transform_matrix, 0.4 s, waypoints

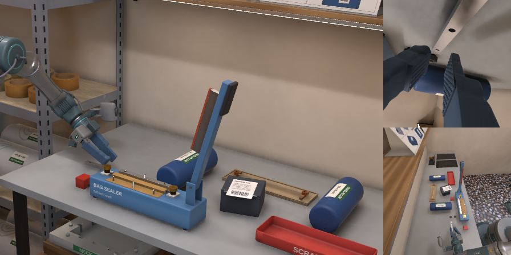R 605 -242 50, -8 -77 -63, 99 -13 3, 22. Base. Camera -1103 -1044 854, 90 27 -34, 31 -95 4
matrix: 0.109 0.991 -0.081 0.605 0.622 -0.131 -0.772 -0.242 -0.776 0.034 -0.630 0.050; gripper: 0.022
base: 0.000 0.000 0.000

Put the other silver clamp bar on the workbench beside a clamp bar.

matrix: -0.631 0.764 -0.132 0.571 0.559 0.330 -0.761 -0.278 -0.538 -0.554 -0.635 0.100
